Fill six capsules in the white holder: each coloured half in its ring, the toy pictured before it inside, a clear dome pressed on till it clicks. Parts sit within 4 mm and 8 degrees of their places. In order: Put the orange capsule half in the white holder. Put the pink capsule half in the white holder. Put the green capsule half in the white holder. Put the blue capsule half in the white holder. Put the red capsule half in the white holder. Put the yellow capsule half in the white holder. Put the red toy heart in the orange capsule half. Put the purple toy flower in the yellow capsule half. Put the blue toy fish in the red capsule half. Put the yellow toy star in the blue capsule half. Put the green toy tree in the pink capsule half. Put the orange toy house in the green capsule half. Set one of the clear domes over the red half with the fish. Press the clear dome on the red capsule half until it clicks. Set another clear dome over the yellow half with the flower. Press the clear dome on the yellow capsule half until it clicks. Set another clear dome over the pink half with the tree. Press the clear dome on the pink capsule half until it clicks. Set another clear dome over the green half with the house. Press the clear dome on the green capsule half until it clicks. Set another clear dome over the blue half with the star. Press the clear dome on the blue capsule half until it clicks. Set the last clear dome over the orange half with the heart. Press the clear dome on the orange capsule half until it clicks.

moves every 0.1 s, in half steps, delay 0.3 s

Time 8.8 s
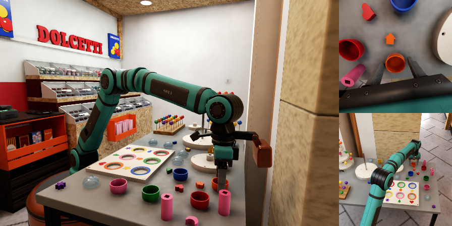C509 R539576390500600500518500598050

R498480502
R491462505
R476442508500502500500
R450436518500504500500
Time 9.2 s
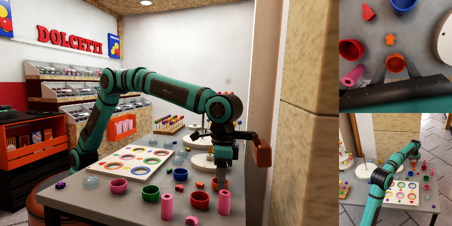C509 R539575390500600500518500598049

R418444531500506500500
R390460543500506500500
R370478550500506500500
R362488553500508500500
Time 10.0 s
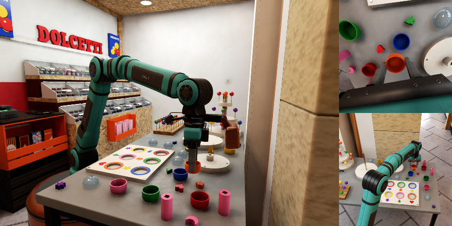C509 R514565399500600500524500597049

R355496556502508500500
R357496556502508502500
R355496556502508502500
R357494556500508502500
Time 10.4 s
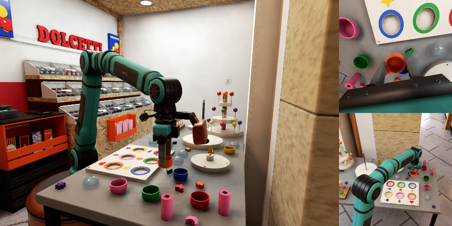C509 R492564408501600500528500596049

R355494556500508500500
R361496555500508500500
R372500550500508500500
R394506542
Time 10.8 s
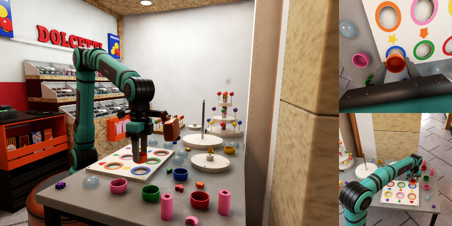C509 R472564415500600500531500595049

R424512530500504502500
R452512519
hold
R491504505
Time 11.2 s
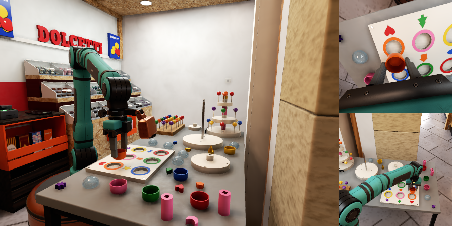C509 R452565422501600500535500594049

hold
hold
hold
hold
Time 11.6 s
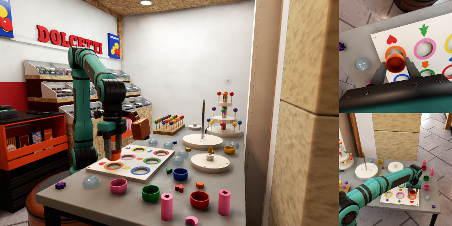C509 R449566423500600500535500593049

hold
hold
R502496502
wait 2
R499506504
R497516504
R497530504
R497540504
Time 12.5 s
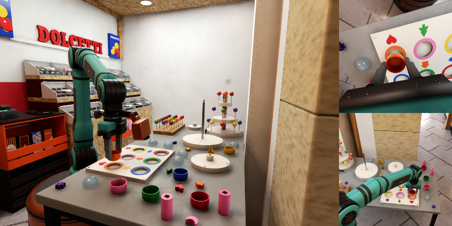C509 R450566424500600500535500593049

R500538502
R500532502
R500520502
R500512502500500500514
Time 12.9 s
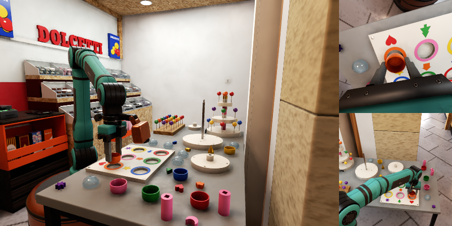C509 R449571424500600500535500593049

hold
hold
hold
hold
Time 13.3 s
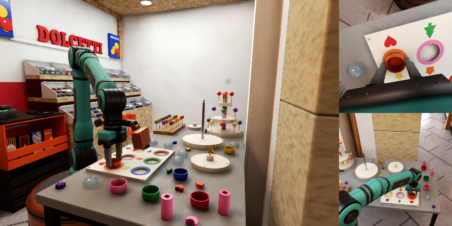C509 R449574424500600500535500593063

R500486502
R500474498
R505462483
R514458462
R528466428
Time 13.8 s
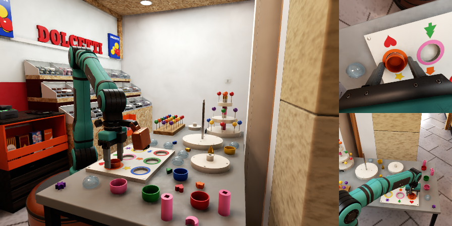C509 R449573424500600500535500593063

R539476397
R547486374
R550494364
R549498370
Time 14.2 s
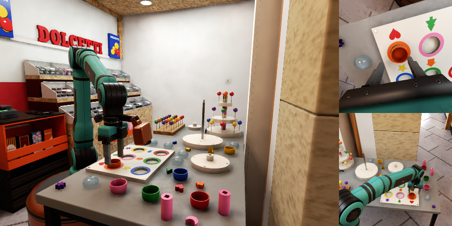C509 R452568417500600500536500593063

R543500383
R533504410
R522508439
R513508468
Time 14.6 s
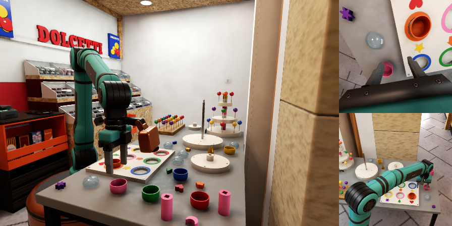C509 R460568395500600501536499593063

hold
hold
hold
hold
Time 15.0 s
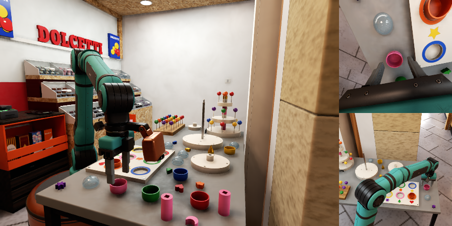C509 R463569387500600501536499593063

R498508502
R498520500
R498528500
R498532502
R500526502
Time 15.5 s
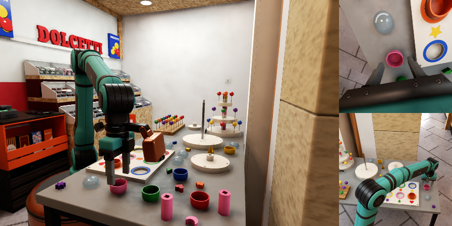C509 R463570387500600500535500593063

R500518502
R500508502
hold
hold
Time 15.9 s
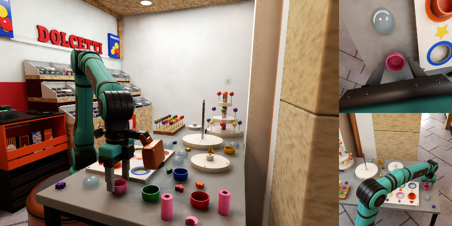C509 R463575386500600500535500593063

R500496502498500500483
hold
hold
hold
R500498502
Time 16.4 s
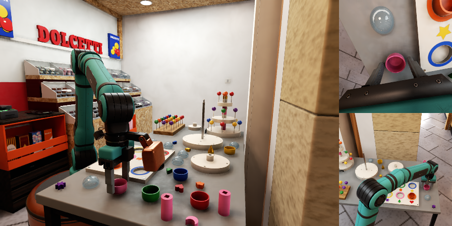C509 R463576386500600500535500593063

hold
R500492502
R499480504
R498462510
R498442524500502500500
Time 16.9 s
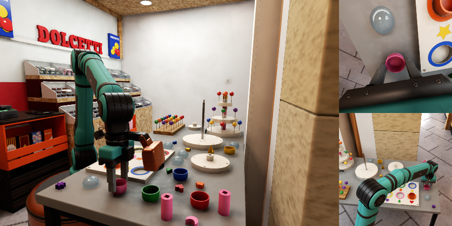C509 R463575386500600500535500593050

R496436552500504500500
R492444586500508500500
R489458618500510500500
R486474638500512500500
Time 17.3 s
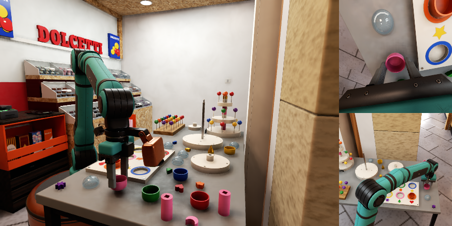C509 R463570388500600500536500593050

R486486648502512500500
R486492650502512500500
R486494652502512500500
R486494652500512500500
